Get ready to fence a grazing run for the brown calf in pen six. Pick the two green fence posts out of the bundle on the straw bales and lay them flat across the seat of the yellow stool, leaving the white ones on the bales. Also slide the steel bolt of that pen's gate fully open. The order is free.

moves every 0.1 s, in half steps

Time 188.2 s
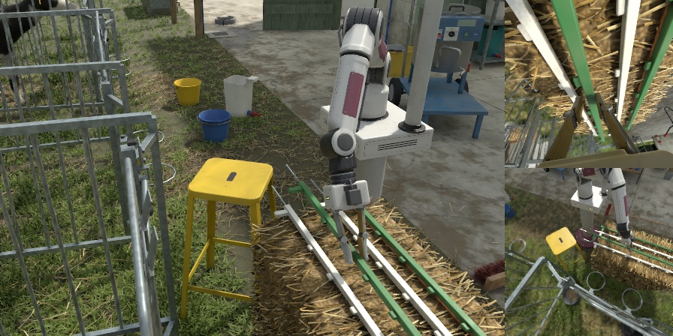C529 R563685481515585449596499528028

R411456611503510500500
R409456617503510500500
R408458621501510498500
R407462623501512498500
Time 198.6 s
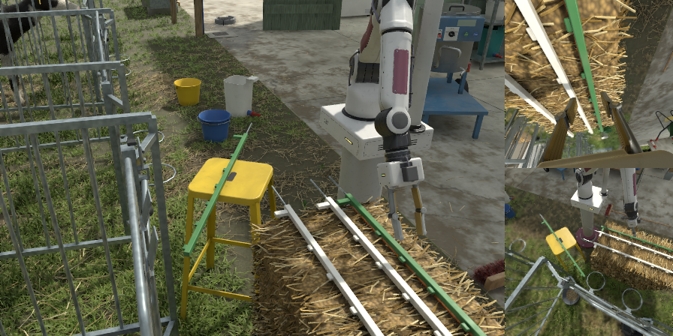C529 R602678492516586452595500531054

hold
hold
hold
hold
R505516491
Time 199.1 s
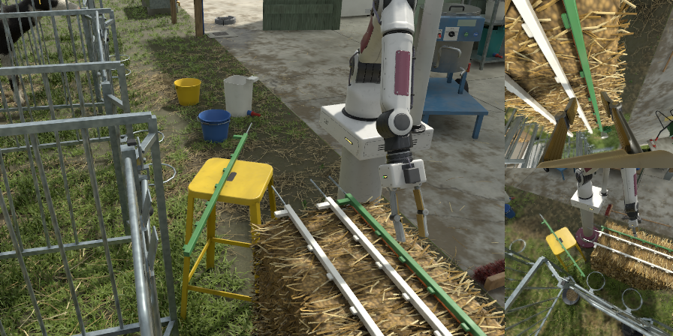C529 R602678491516586451595500531054

R508534481
R512554469
R512564461
R512566461
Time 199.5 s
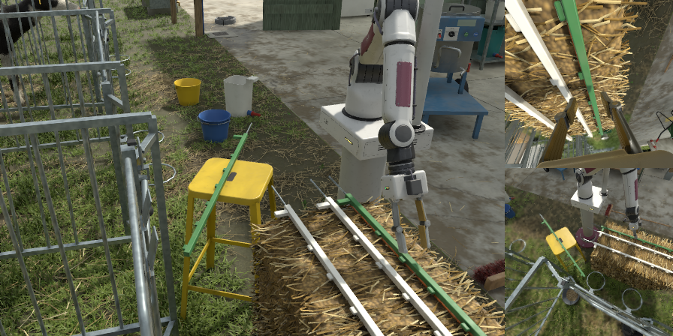C529 R604686487516586452595500531054

R511564463
R510556467
R508550471
R507540475
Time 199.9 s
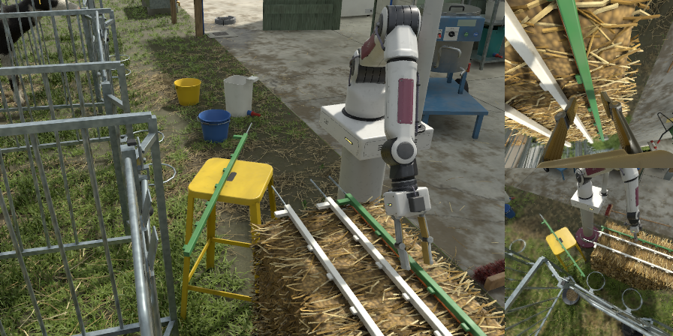C529 R605694482516586452595500531054

R506530479
R504520488
hold
hold
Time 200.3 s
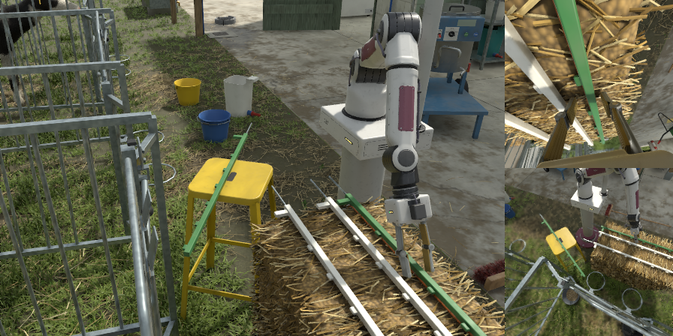C529 R606697481516586452595500531054

R501502498498500499460
R501500498500500500460
R500500500500500500460
hold
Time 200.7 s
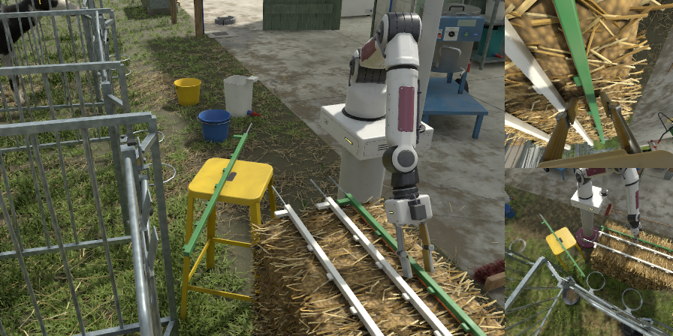C529 R606698480516586451595500531042

R500500500500500500460
R500500500500500500469
R500498500
R500490500
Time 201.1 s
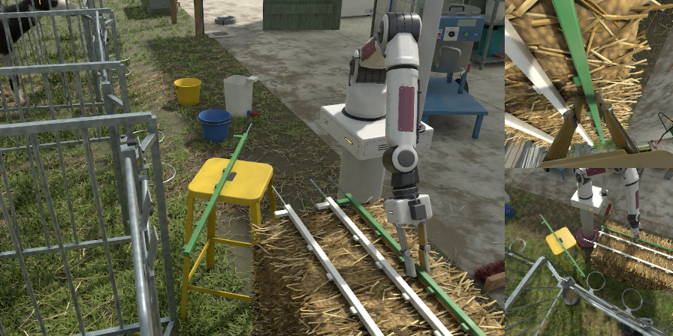C529 R606698480516586451595500531028

R500478500
R500460500
R498450499
R498456499
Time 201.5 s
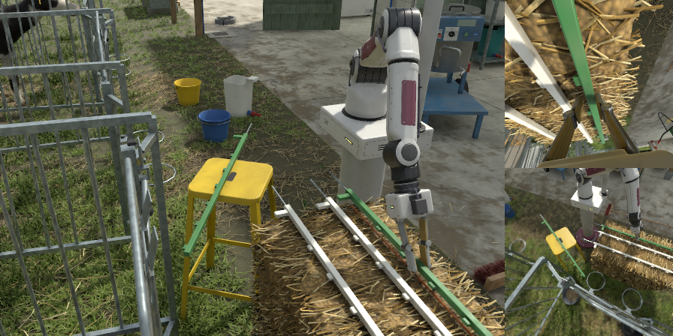C529 R606693481516586452595500531028

R500470497
hold
hold
hold
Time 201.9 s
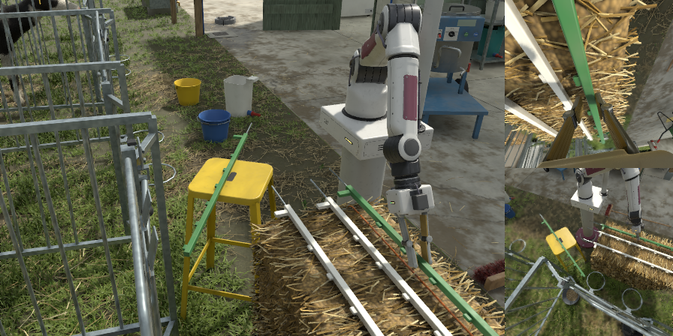C529 R606690480516586452595500531028

hold
hold
hold
hold
R501496498
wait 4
R482488507499504502500
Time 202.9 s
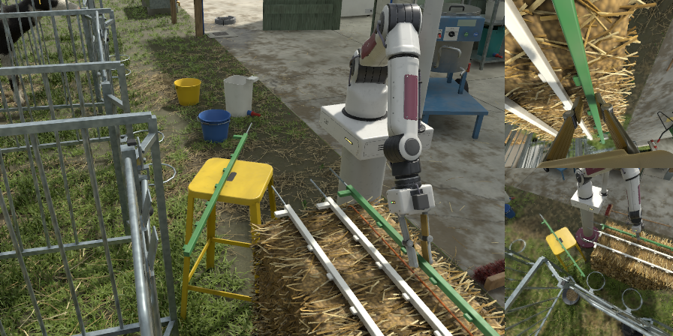C529 R606690480516586452595500531028

R462476513500508503500
R436460524500512503500
R417450532501516506500
R397438542501520508500
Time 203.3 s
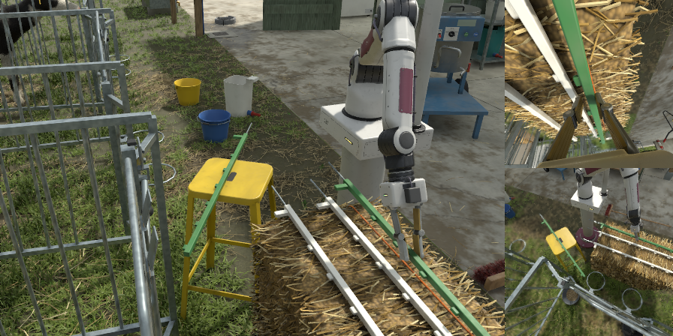C529 R599686483513586451596501527028

R385434550501522511500
R375432557502524514500
R371434565502524514500
R372442573501524516500
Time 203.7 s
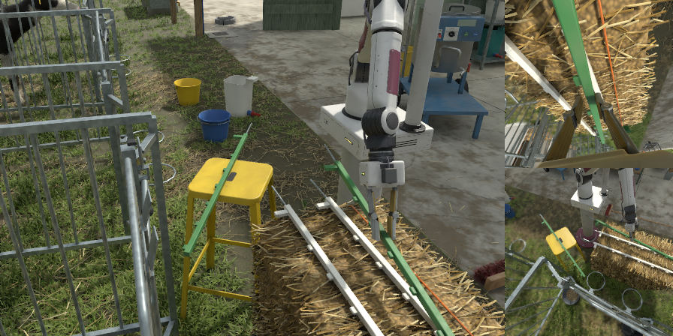C529 R581676491502587451599507515028

R376450578501522516500
R383462586501520516500
R386474591501518516500
R399484591500516513500
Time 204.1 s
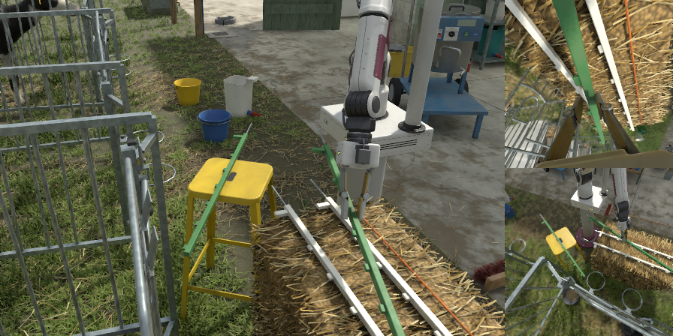C529 R563669503490587452599514505028

R416494582501514511500
R434500573501510508500
R443504564501508506500
R448506564499508504500
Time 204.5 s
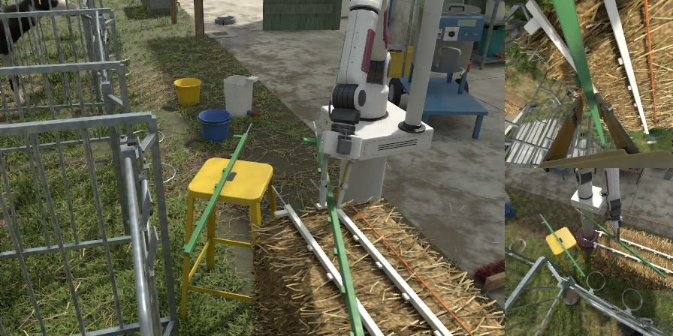C529 R552669514483587453598519499028

R447506565
R449508569497506500500
R446508572498506499500
R438510586498506496500
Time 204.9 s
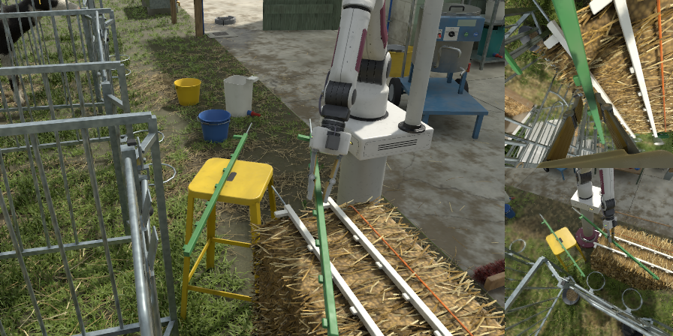C529 R545669523479586453598521495028

R424510608496510495500
R415510626496512492500
R411510638496514492500
R415510639497512490500
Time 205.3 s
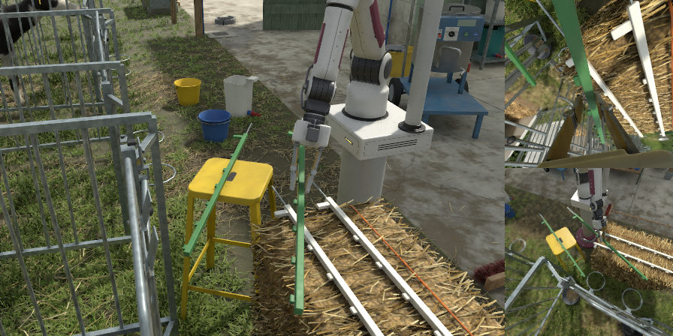C529 R533671539480585452598518490028

R418510639499512492500
R418510639499512492500
R419510637499512492500
R421510638499510492500
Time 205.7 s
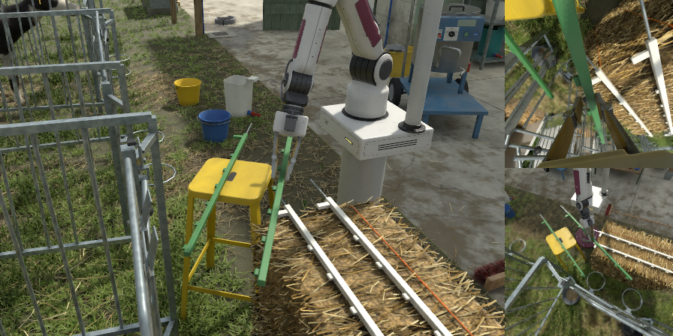C529 R521673560481585452598513484028

R422512640498510493500
R424518641498510493500
R424522641498508493500
R428532639498508493500
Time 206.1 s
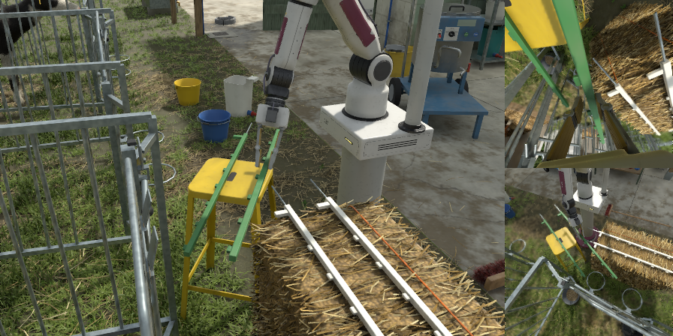C529 R509675580482585451598509480028

R432540640498506493500
R439554637499506494500
R446566635501506493500
R455578630501504493500
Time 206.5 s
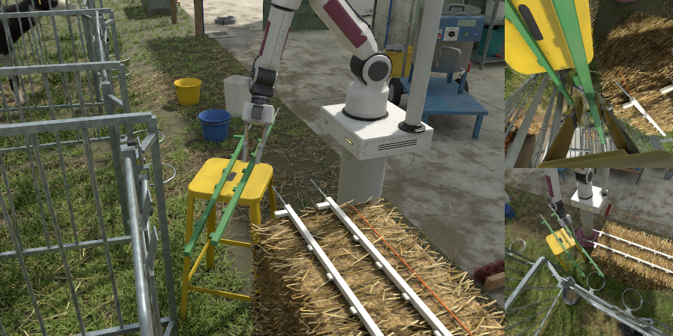C529 R499683601485585450597505478028

R466586623501500493500
R478590610499498494500
R489592593501496496500
R497590569
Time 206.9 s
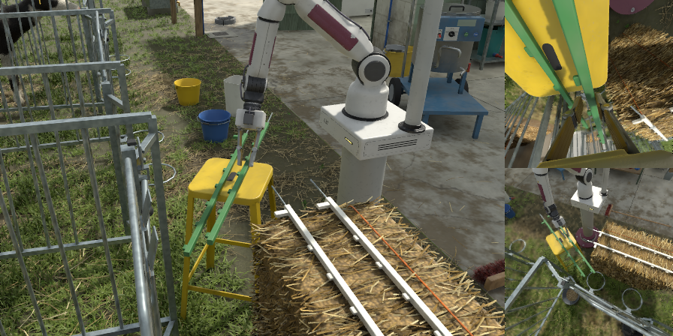C529 R495696618488585449598501479028

R501586544501498498500
R502576524501500498500
R501562511
R501544506
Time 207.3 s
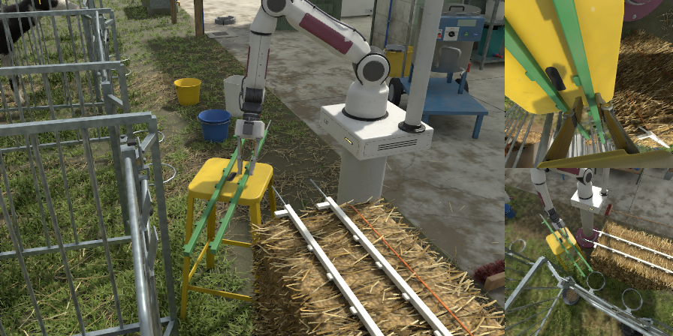C529 R495708623490586450598500480028

hold
hold
R500502500
hold
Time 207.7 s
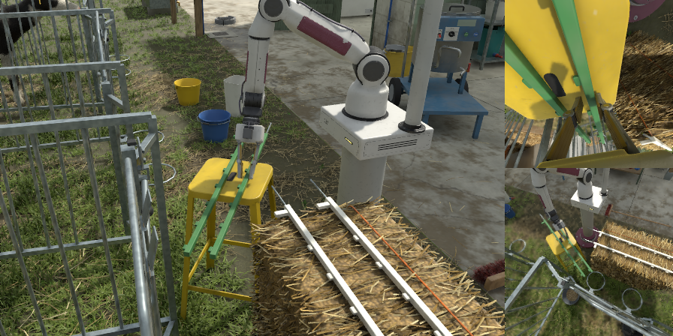C529 R495711624490586450598500480028

hold
R500500500
R500504500
R500510500
R500512500
R500514500
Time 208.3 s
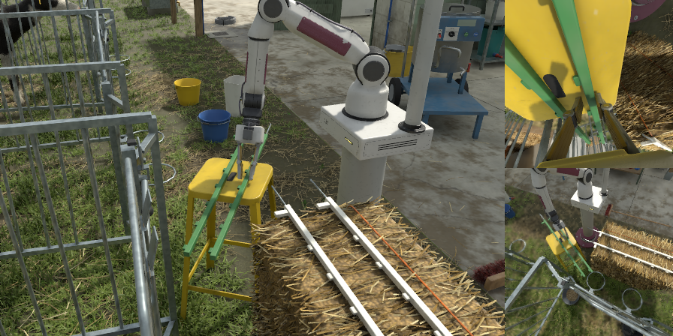C529 R495712624490586450598500480028

R500514500
R500516500
R500516500
R500516500
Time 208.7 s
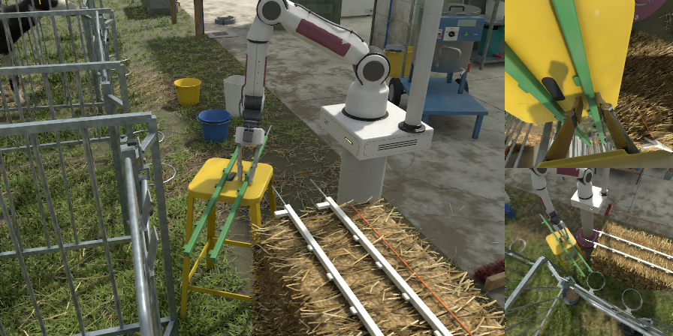C529 R495714624490586450598500480028

R500498500
hold
hold
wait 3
R500500500500498500525
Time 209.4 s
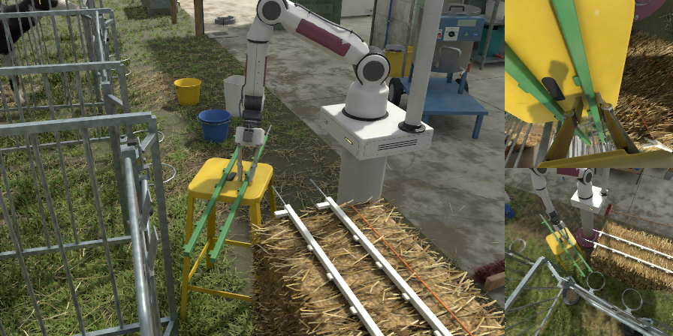C529 R495714624490586450598500480028

hold
hold
hold
hold
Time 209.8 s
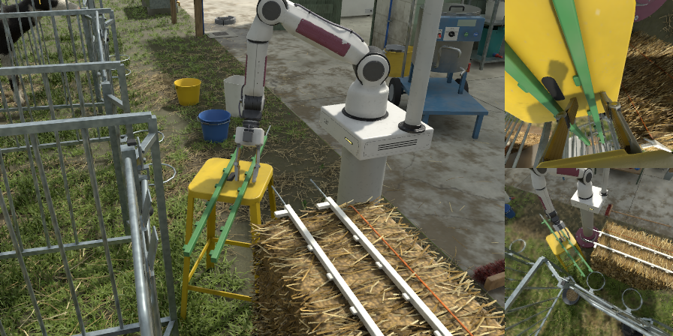C529 R495714624490586450598500480054

hold
R500490503
R501472508
R504446518
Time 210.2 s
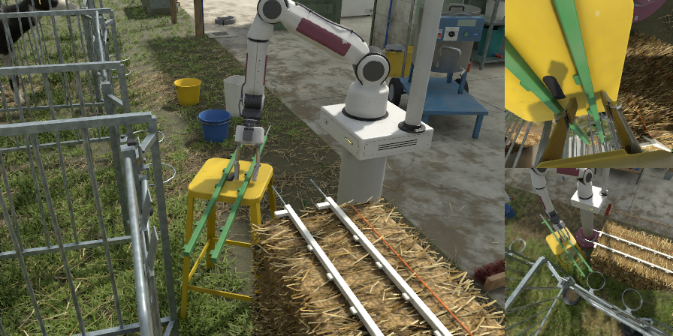C529 R495712624490586450598500480054

R506422528
R507408536500500500521
R508402542
R510406543
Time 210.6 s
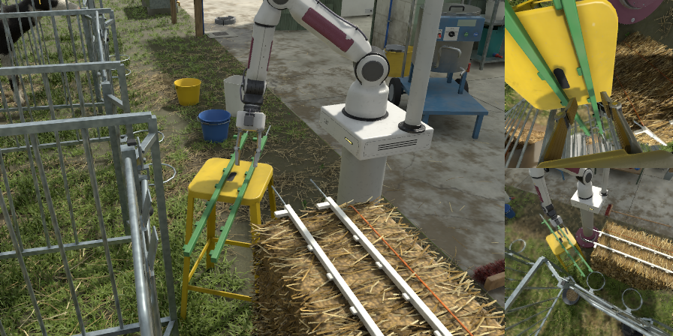C529 R496699629489586450598500480054

R511414541
R510428536
R507444531
R503460522
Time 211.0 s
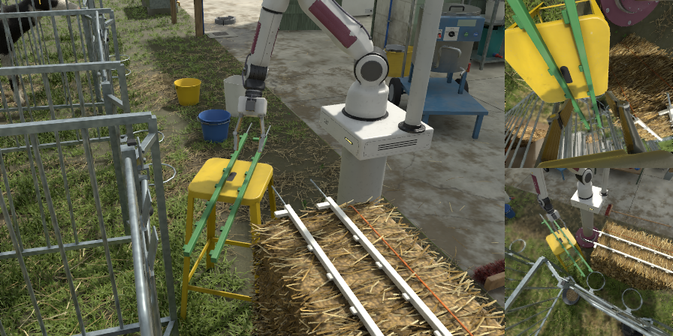C529 R497688635489586450598500480075

R502476514
hold
hold
hold
hold
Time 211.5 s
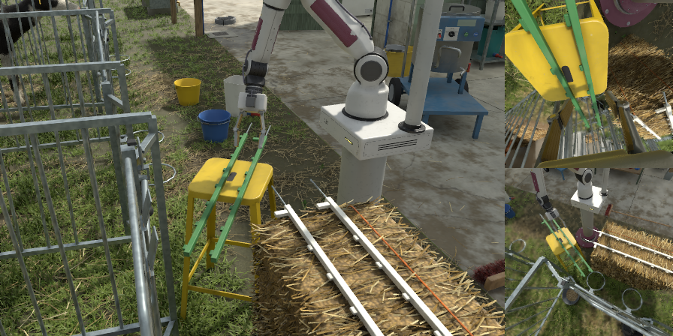C529 R498686636490586450598500480075

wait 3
R499502502
hold
hold
R500500500
hold
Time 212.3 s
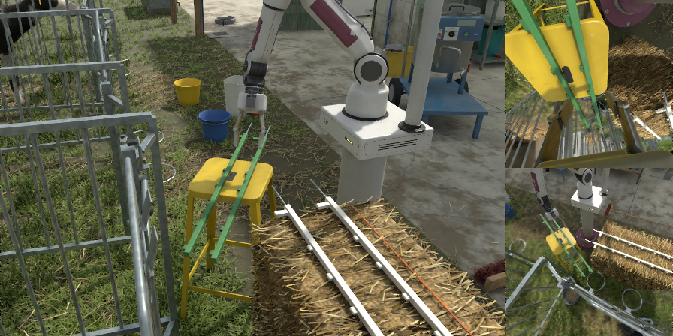C529 R497686636490586450598500480075

hold
hold
hold
hold
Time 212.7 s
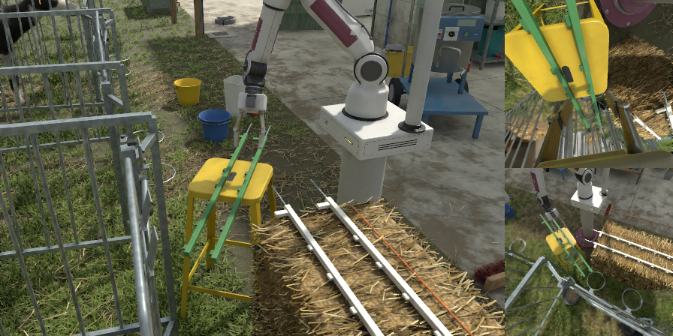C529 R497686636490586450598500480075

done
